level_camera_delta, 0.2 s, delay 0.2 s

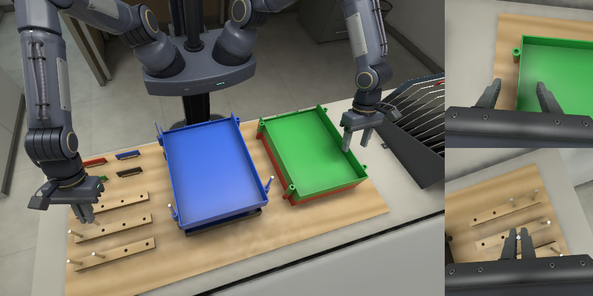R -328 602 157, 1 91 -42, -100 0 -3, 6. L 445 622 401, 12 91 -41, -96 0 -28, 60. Base. Camera 749, 2 85 52, 100 -3 0

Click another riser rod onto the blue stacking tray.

R563441550500487500494 L500500500 B500500500
